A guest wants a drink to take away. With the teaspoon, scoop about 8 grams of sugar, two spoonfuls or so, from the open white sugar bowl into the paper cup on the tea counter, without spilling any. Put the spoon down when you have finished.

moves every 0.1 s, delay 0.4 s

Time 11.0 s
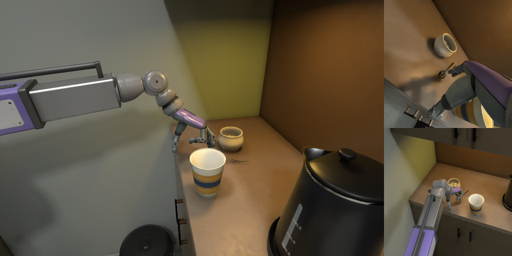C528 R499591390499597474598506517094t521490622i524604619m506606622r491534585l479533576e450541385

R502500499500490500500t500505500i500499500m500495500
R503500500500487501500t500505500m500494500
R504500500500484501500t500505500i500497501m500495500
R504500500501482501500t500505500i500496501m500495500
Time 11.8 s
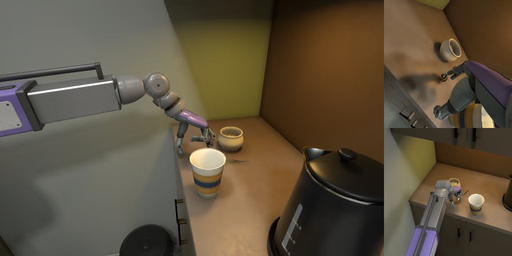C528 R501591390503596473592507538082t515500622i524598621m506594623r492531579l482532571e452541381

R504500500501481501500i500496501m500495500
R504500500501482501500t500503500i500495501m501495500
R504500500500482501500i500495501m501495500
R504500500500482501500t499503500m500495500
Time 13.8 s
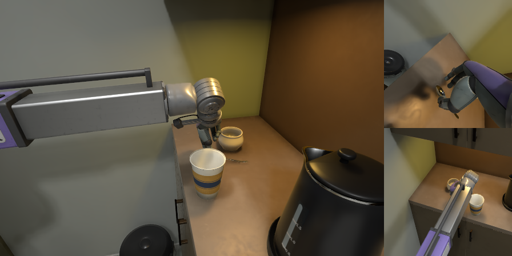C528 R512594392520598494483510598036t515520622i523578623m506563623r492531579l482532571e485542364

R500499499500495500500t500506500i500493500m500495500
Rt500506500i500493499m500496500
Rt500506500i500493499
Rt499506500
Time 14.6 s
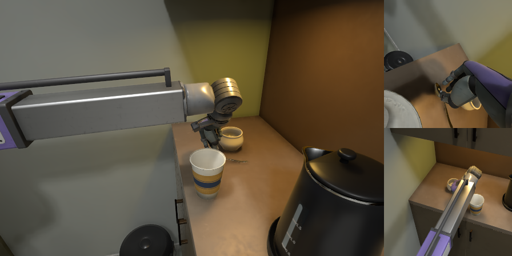C528 R514594393520598499458509590009t516533622i523561623m506552623r492531579l482532571e494542365

R499507499i500496499
R499510498t500503499i500497499
R499512498t500505498i499500500m500498499r500500499
R499512499t501510496i499498500m499495498r500499497l500500498
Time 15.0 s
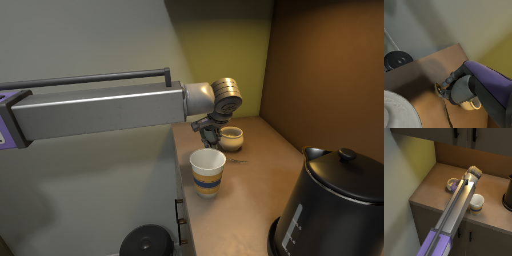C528 R514594393520598499458509590000t515540623i524557622m506551623r492531579l482532571e494542365

R499511500t500506498i500499500m499497499r500499496l501499496
R499508500i500499500r500499496
R499504499r500499496l501499496
Rt501510495i499497499m500495497r500499496
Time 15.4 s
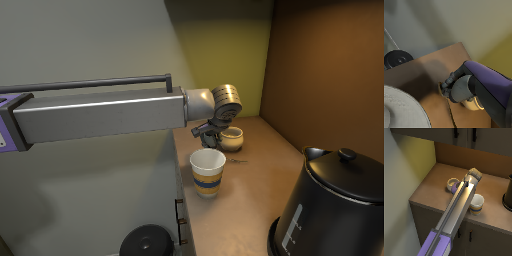C528 R514599392520598499458509590000t515543622i523553621m507552623r492531579l482532571e494546365

Rt502515493i499495498m500493496r500499496l501500497
Rr500499496l501500496
Rr500499496l501500496
R500503500r500499496l501500496
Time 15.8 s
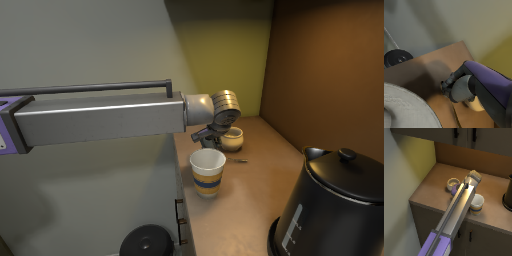C528 R514601392520598499458509590000t515544622i523553621m506551623r492530575l483531566e494549365

R499503501500503501500r500499496l501500497
R497503502500506501500r500499496l500500497
R496503505500510500500r500500496
R494503507500514500500
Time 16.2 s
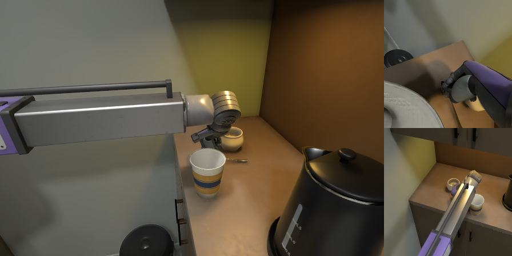C528 R514602392520598499458509590000t515544622i523552620m506550622r492529570l483531561e494549365

R493503509500519500500
R492503510500523500500r500501498
R491503511500524500500
R491503511500525500500
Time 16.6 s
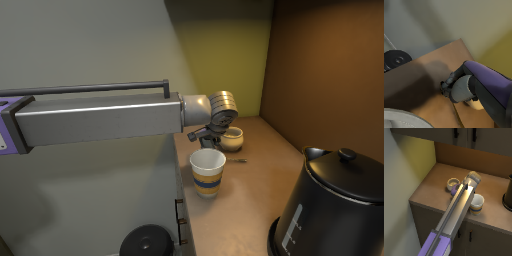C528 R513602393519598497468509594000t515544622i523552620m506550622r492528565l483531557e490549366

R492503510500525500500
R493503509500525500500
R494503507500524500500
R496503505500524499500
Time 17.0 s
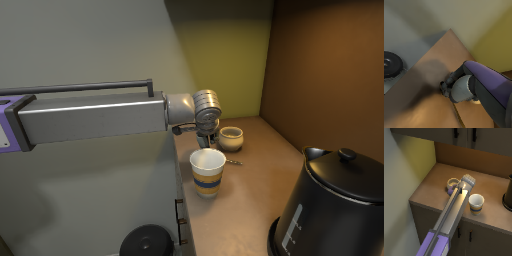C528 R509602397517598491500509600000t515544622i523552620m506550622r492529564l483531557e479549369

R497503505500525500500
R497503504500525500500
R498503503500525500500
R498503503500525500500t502514494m499493497
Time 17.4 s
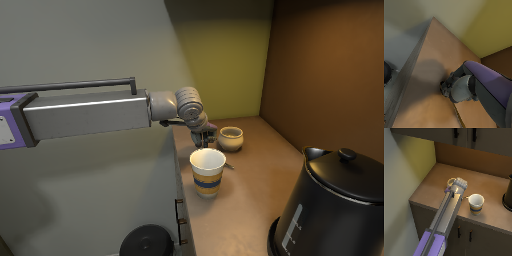C528 R507602400513598486534509593000t515544622i523551620m506550622r492529564l483531557e469549374

R498503503500525500500t502512495i500498500m499495498l501500501
R498503503499524500500t501508497i500500501m499496499r499501500l501500502
R498503503499524500500t501507497r499501502l501500504
R498503503500525500500r499500503l500500505
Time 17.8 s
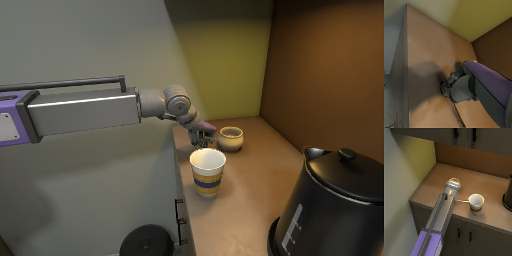C528 R506602402508598483561509578000t515544622i523551620m506550622r492529564l483531557e464549379

R498504503500525500500r500500503l500500505
R498504503500525500500
R498503503500525500500
R499503502500525500500
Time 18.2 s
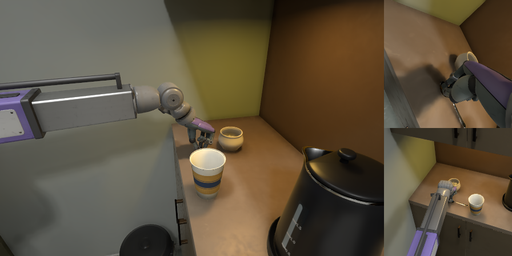C528 R505602403501598480585510552000t515544622i523551620m505549622r492529566l483531558e459549386

R499503502500525500500
R499503502500525500500
R498503503500525500500l501501502
R498503503499525500500
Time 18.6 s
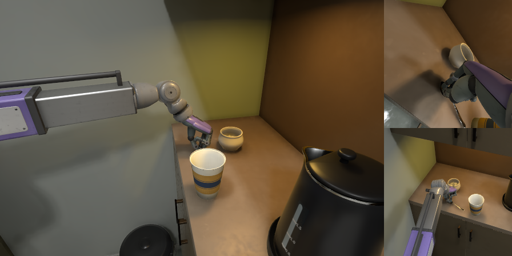C528 R504602404494598482598509519000t515544622i523551620m505549623r492530569l482531562e458549394

R498503502499525501500
R498503502500525501500r499500500
R498503502500525500500
R498503502500525500500
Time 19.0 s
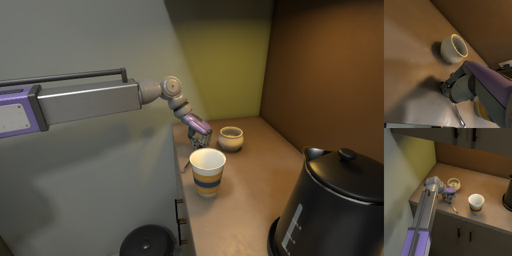C528 R503602405488598485598509484000t515544622i523551620m505549623r492530570l483531562e459549402

R498503501500525500500r500500499
R498503501500525500500
R498503502500525500500
R498503502500524501500
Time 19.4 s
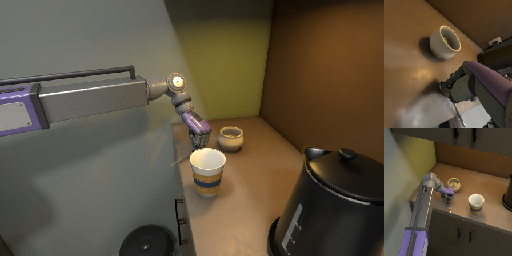C528 R502602406484598490586509451000t515544622i523551620m505549623r492530571l483531563e463549410

R498503502500525501500
R498503502500524501500
R498503502500521500500
R498503501500517500500
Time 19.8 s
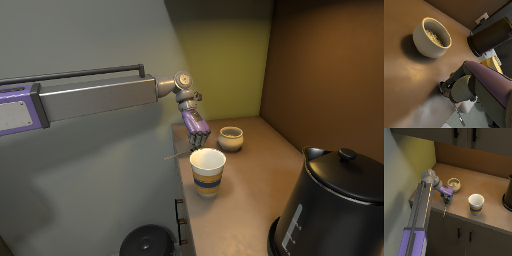C528 R502602407482598496564509424000t515544622i523551620m505549623r492530571l483531563e469549415

R498503501500512500500
R499503501500508501500
hold
hold
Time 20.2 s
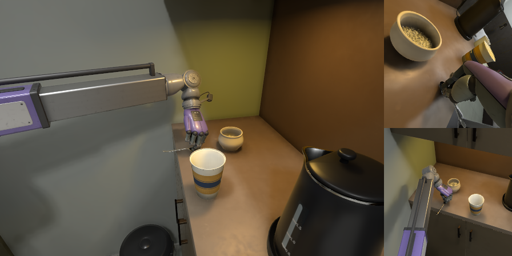C528 R501602408481598502536509407000t515544622i523551620m505549623r492530571l483531563e475549419

R499503500
R499501500t501505498i500502501m500499499r499500500
R499498500t500497500i501506502m501506500r500501503l501500504
R499492500501500500500t500489500i501511502m501513500r500500505l500500505
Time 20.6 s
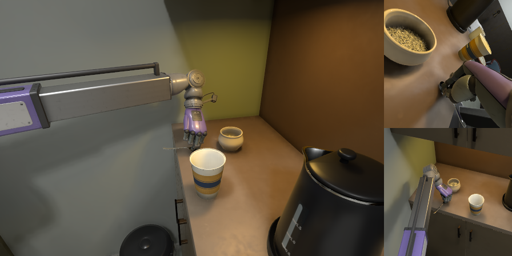C528 R501602408481598504524509403000t515544622i523552620m505549623r492530571l483531563e478549420

R499486498502500500500t500487500i501510502m501513500r500500505l500500505
R498484495505501499500r500501503
R496485492508502499500r500501502l500501502
R494488489512503499500i500501500l500501502
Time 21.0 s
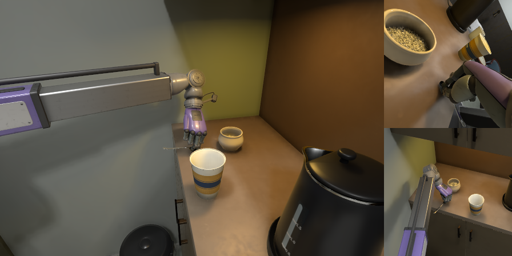C528 R501601408481598505524509403000t515543621i523555621m506553622r492530573l483531565e478548420

R492492488516504500500
R488496488518504500500
R486498489519504499500
R483499490519504499500
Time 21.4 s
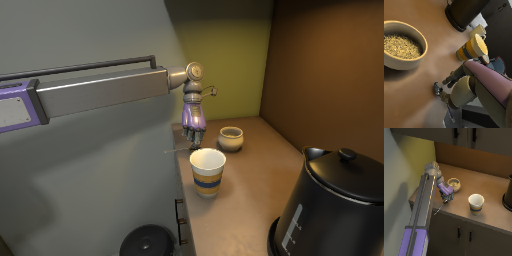C528 R500595407482597513522517404018t515531621i524563623m507564623r492531578l482531569e477542415

R480500491519505499500
R478501492519505499500
R477502493519504499500
R478504494519504499500
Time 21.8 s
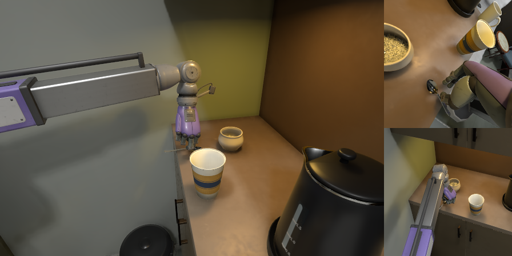C528 R495594403484591539517542411018t515531621i524564623m507564623r492531578l482532570e473538400

R478505494519504499500
R479506495519504500500
R480508496519504500500
R483512499519504499500
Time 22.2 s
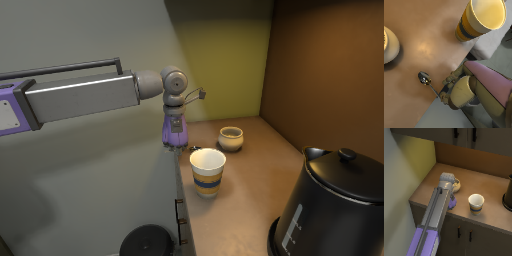C528 R485595401489574566511567427018t515531621i524564623m507564623r492531578l482532570e460540380

R487514501519504499500
R492517504518504499500
R496518507516504499500
R499517510513503499500
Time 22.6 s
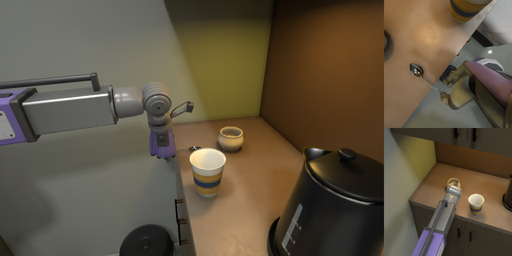C528 R478597400493556583508583445018t515531621i524564623m507564623r492531578l482532570e453545369

R501515512510502500500
R501510512506501500500
R500505511
R499503507
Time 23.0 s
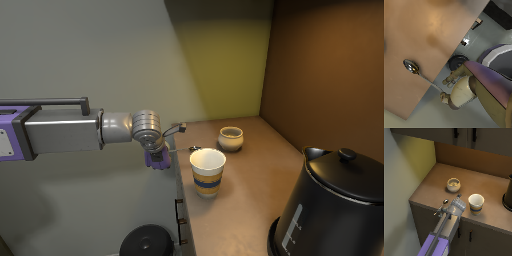C528 R475604403499534594506594466018t515531621i524564623m507564623r492531578l482532570e446557361

R500501505
hold
hold
hold
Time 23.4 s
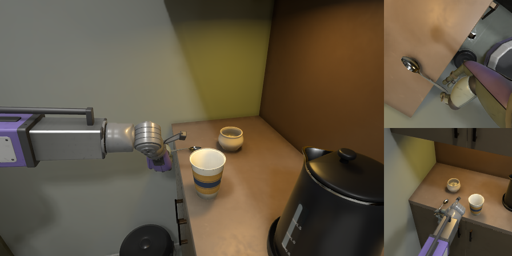C528 R476607409500527596506596473018t515531621i524564623m507564623r492531578l482532570e446564362

R500499502
R501499503
R501499503
hold
hold
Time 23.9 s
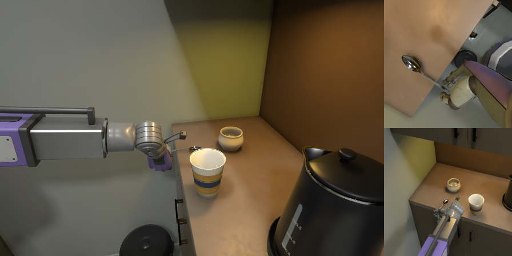C528 R476608409500527596506596473018t515531621i524564623m507564623r492531578l482532570e446564363

hold
Rt500503500i500495499m500497500
R499500499t500504501i500494499m500496501
Rm500496500
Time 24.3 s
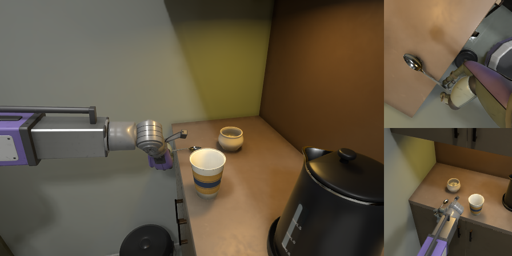C528 R476607411500527596506596473018t515531621i524564623m507564623r492531578l482532570e447564364

Rt500504500m500495500
Rt500505500i500496499m500494500
Rt500505500i500495499
Rt500505500i500495499m500495500
Rt500505500m500496500
Rt500503499m500498499
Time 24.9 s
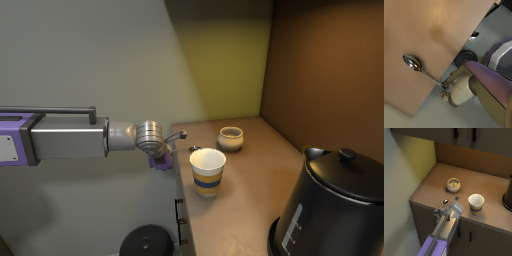C528 R476608410500527596506596473009t515535622i524558622m507559623r492531578l482532570e447564364

Rt501508496i499497499m499497498r500500498l501500499
Rt501514493i498494498m499494496r500499496l501499497
Rt502515493i498493497m499493496l502499496
Rm499492496r500499496l502499496
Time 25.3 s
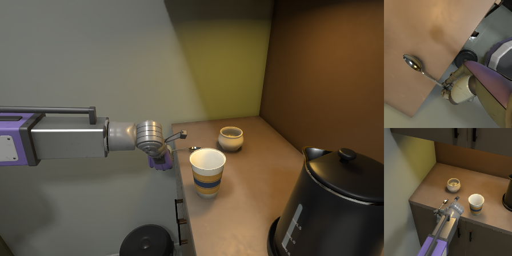C528 R476608410500527596506596473000t515539623i524553621m507554624r492531578l482532570e447564364

R500497500m499493497r500499496l502500496
R499494499r500499496l501499496
R499489500501501500500r500499496l501499496
R499484501501501501500i498493498r500499496l500500497
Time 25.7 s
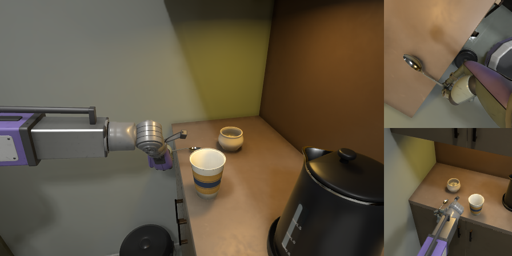C528 R476608410500527596506596473000t515541621i524552620m506553622r492530575l483531567e447564364

R500479503503503502500t501513494r500499496l500500498
R502476505505505504500r500499496l500500498
R504475508508508506500i498492497r500499496l500501498
R507476511510510507500
